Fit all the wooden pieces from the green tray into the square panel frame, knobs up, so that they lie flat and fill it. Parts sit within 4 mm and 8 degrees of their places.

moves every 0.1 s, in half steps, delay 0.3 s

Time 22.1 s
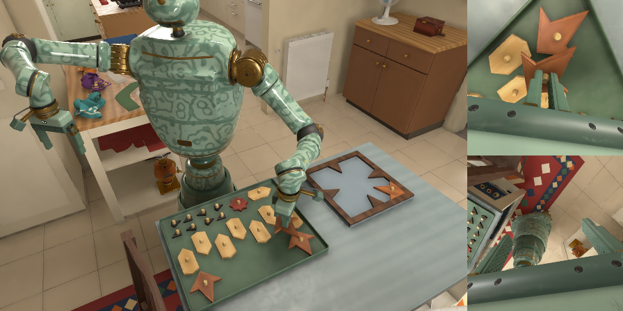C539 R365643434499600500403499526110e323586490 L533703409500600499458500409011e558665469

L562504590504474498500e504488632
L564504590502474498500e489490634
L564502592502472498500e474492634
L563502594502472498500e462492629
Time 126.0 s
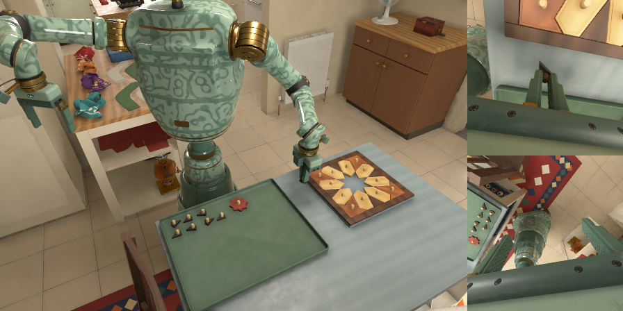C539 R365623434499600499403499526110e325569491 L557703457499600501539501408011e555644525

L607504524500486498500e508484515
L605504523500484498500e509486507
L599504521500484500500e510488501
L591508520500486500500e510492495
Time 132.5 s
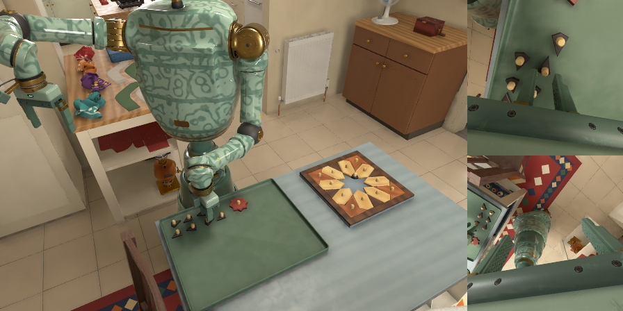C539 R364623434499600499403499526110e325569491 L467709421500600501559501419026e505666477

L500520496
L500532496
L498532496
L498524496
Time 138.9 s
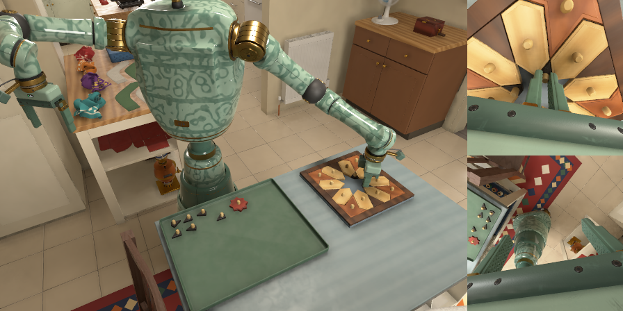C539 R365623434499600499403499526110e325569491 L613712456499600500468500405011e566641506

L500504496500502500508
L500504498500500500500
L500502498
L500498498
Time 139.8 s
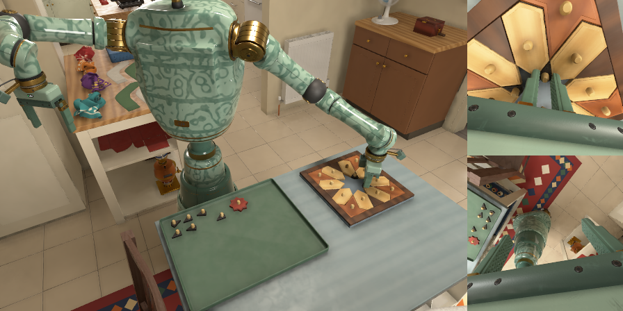C539 R365623434499600500403499526110e325569491 L613711456500600500468500405019e566641506

L396498473500522502500e475512543
L390504472500522502500e476512537
L388504472502522502500e475510533
L388504472500522502500e479510526
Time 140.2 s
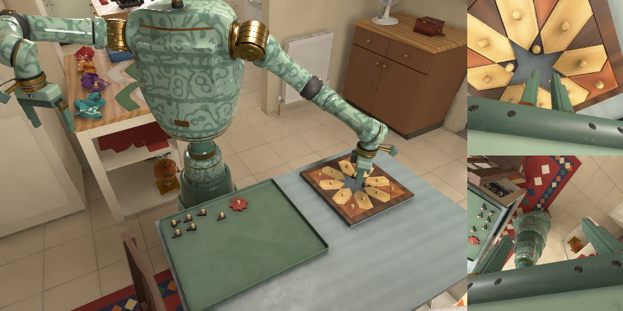C539 R365623434499600499403499526110e325569491 L601705453500600500461500408019e564641513

L388506472500522502500e480510522
L388506472500522502500e482512516
L388504472500524502500e483512510
L388504472500524502500e482514504
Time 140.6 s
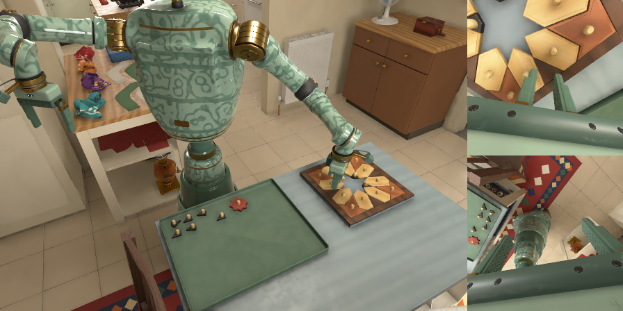C539 R365623434499600499403499526110e325569491 L579705448500600500447500415026e560644515

L388504472500522502500e481516496
L388504472500522502500e481516492
L388504472500522502500e480518486
L388504472500522502500e478520480
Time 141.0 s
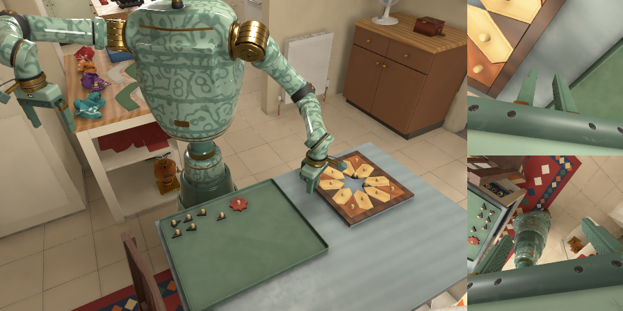C539 R365623434499600500403499526110e325569491 L557705444501600500434500425026e557648513

L388504472500522502500e473524477
L389502474500522502500e467524473
L390502474502522502500e463524472
L390502474500522502500e457524471
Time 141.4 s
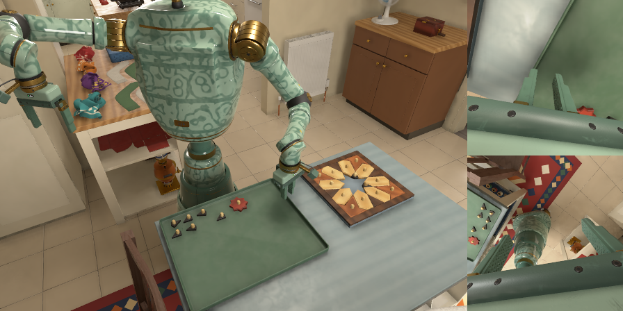C539 R365623434499600500403499526110e325569491 L534705439501600500423501436026e553653505

L390504474500522502500e451524471
L390504474500522500500e446524470
L392502474500522500500e442520470
L397504475500524500500e445516474
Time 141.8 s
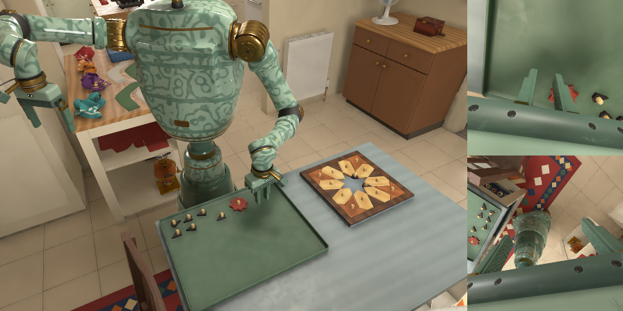C539 R365623434499600499403499526110e325569491 L511705434501600500414501450026e543659494

L407510478500522500500e449510477
L430522482500518502500e469506489
L454528487500516502500
L477522492
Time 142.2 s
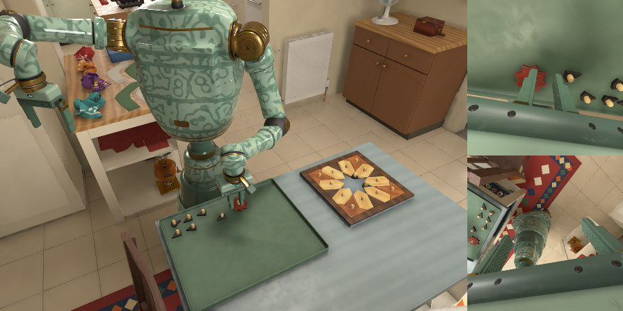C539 R364623434499600499403499526110e325569491 L489705429501600501407501464026e529664484

hold
L500506498498500500500
hold
hold
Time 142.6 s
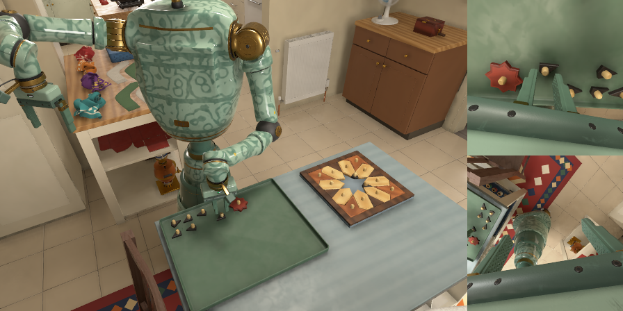C539 R365623434499600500403499526110e325569491 L479709426501600501403501475026e522665479

L502518496
L502532498
L502534498
L500526498
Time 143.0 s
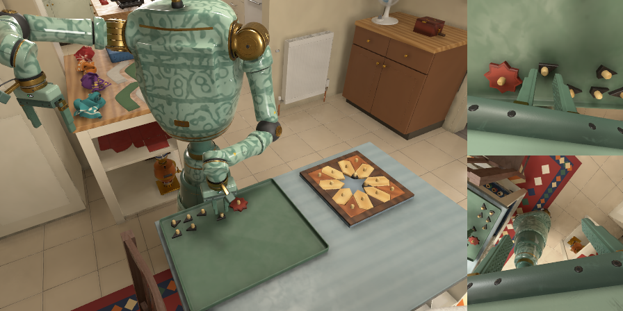C539 R365623434499600499403499526110e325569491 L479709427501600500403501475026e522665479

hold
hold
hold
L500504498500500500474
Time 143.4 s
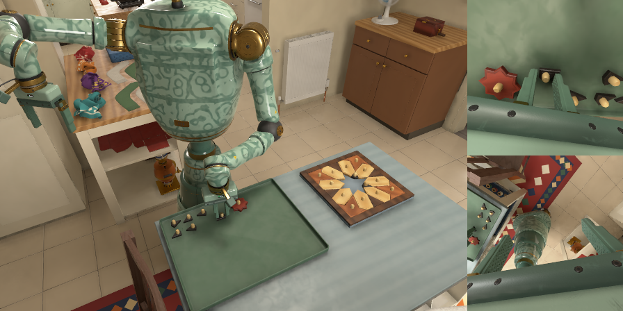C539 R365623434499600499403499526110e325569491 L479714427501600500403501475026e524664479

hold
hold
hold
L500494496
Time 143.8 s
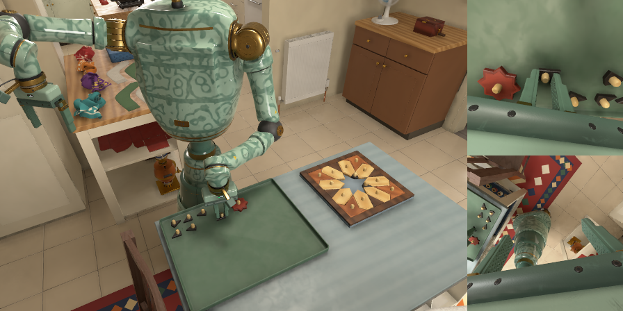C539 R365623434499600499403499526110e325569491 L479714427501600500403501475011e524664479

L500476496
L512458499
L535450504
L563460509502496500500e545496543
L590480514502492500500e566490555
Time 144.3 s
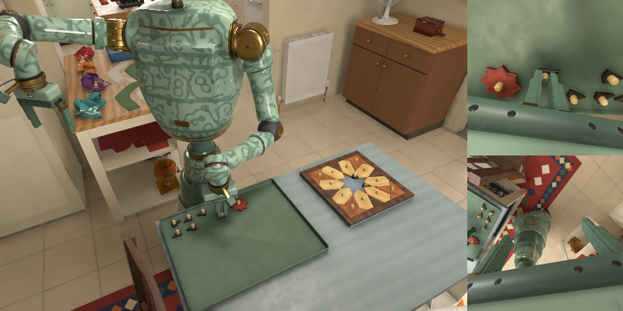C539 R365623434499600500403499526110e325569491 L479712427501600500403501475011e524664479

L605496519502490500500e583480563
L611502520500488498500e590472567
L609504518500488498500e584466569
L609504518502488498500e578462572
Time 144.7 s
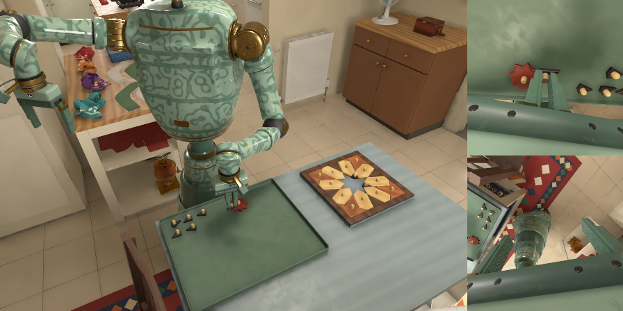C539 R364623434499600500403499526110e325569491 L491703429500600500404500472011e531663484

L609504518502488500500e570456573
L609504518500488500500e563456576
L611504518500488498500e553456577
L611504520500488498500e542458574
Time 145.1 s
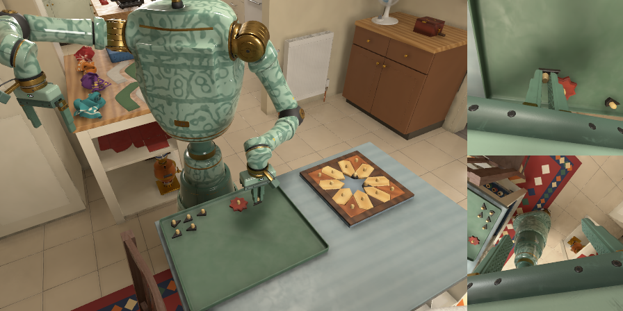C539 R365623434499600499403499526110e325569491 L513703433500600500407500464011e546658494

L609504520500488498500e532460571
L609504520500488498500e523466566
L609504520502488498500e519468560
L609504520502488500500e514472553
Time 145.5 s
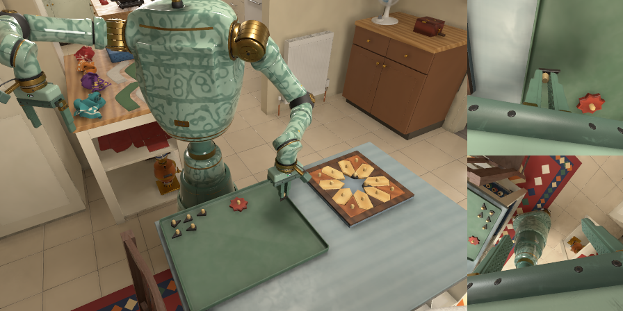C539 R365623434499600499403499526110e325569491 L536703438500600500410500456011e556650504

L607504518500488500500e509474547
L607504518500488498500e507478542
L607504520500488498500e506480534
L607504520500488498500e507484525
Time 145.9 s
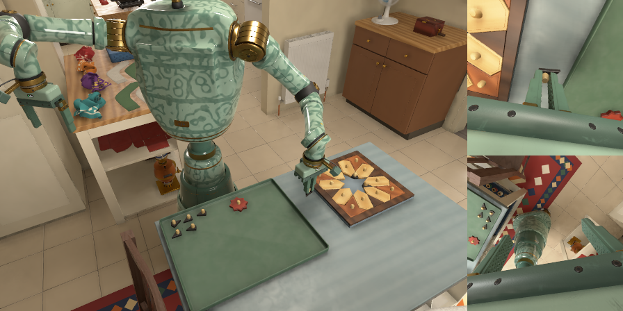C539 R365623434499600499403499526110e325569491 L559703442500600500414500449011e561645511

L603506519500488500500e506486519
L596508518502488500500e507488511
L580512513502490498500e505492506
L557520510e499500506
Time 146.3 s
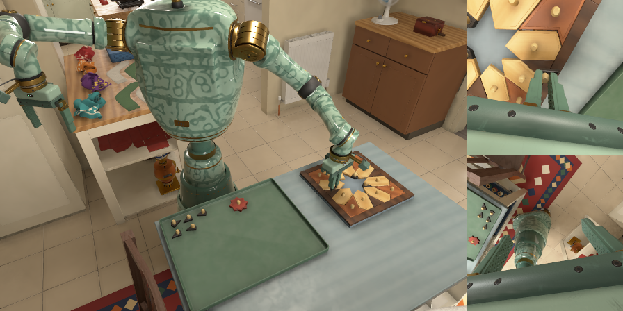C539 R365623434499600499403499526110e325569491 L581703447500600500419500442011e564641514

L533520504500498498500
L512514501
hold
L498504496
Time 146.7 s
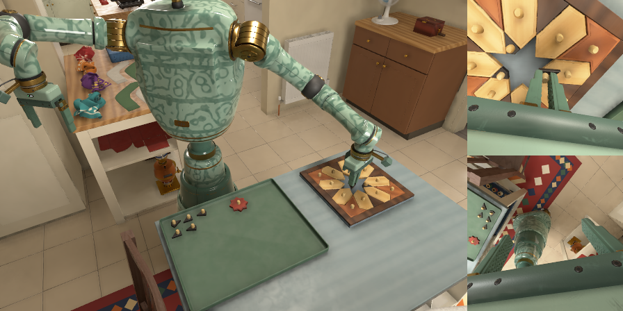C539 R365623434499600499403499526110e325569491 L599704450500600500423500436011e566640511

hold
L498510496
L498520496
L498526498500502500500
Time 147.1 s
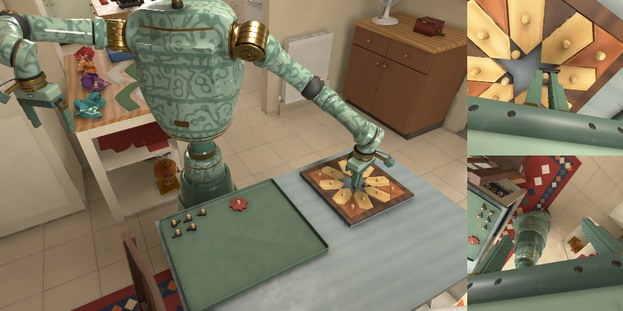C539 R365623434499600499403499526110e325569491 L600706451500600500423500436011e566640511

L500524498
L500522498
L498520496
L497516494
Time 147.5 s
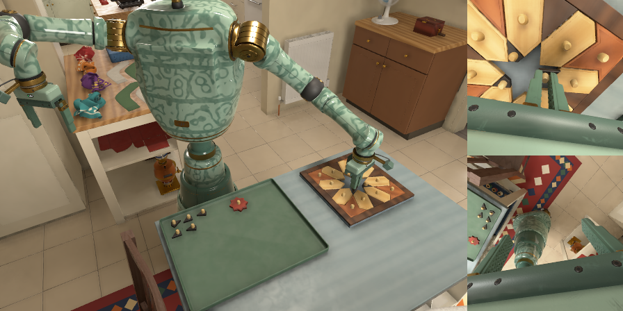C539 R365623434499600499403499526110e325569491 L600709451500600500423500437011e565641510

L497512492
hold
hold
hold
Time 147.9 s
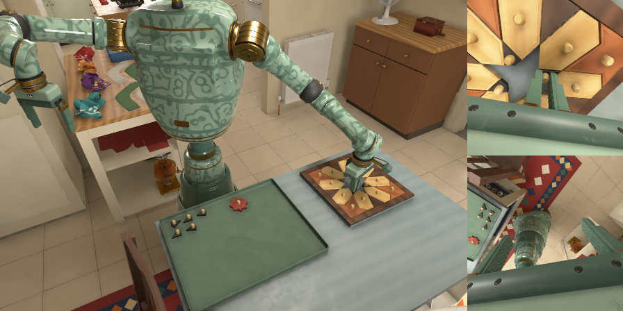C539 R365623434499600499403499526110e325569491 L600712450500600500423500437011e564642509

L498504496500500502510
L498504496500500502508
hold
L500504498
L498494498
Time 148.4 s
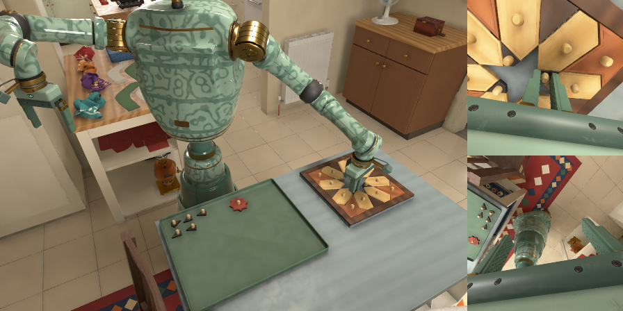C539 R365623434499600499403499526110e325569491 L600712450500600500423500437021e564643509

L496474496
L479464490500502500500
L448468484500506500500
L417482477500510500507e486504534
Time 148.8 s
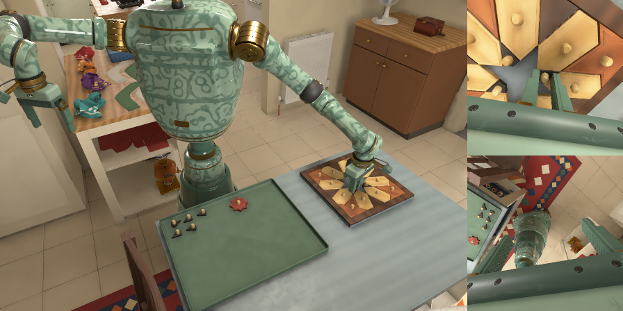C539 R365623434499600499403499526110e325569491 L600712450500600500423500437019e564642509

L400494471500516500500e479512528
L392502468500518502500e480512520
L390504468500518502500e483510514
L388504468500518502500e485512510
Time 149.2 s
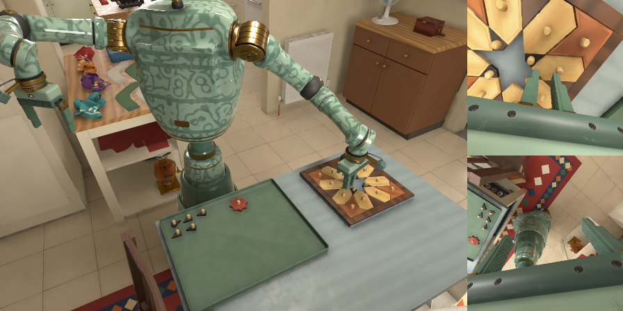C539 R365623434499600499403499526110e325569491 L590705448500600499420500440019e564641512

L388506468500520502500e486514504
L388504466500518502500e485516496
L388504468500518502500e485516490
L388504468500518502500e482518486
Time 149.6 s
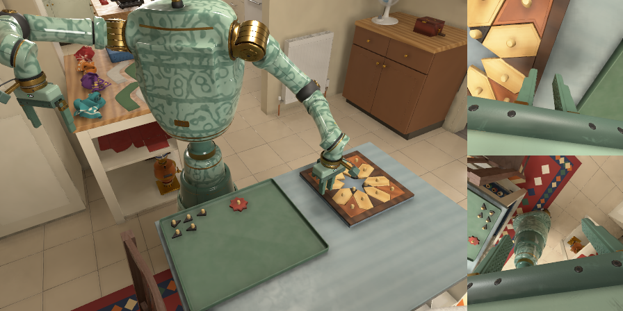C539 R365623434499600500403499526110e325569491 L568705442501600500413500451026e561644511

L388504468500520502500e480520480
L390504468500520502500e475522475
L390504468500518502500e471524473
L388504470500518502500e464526470
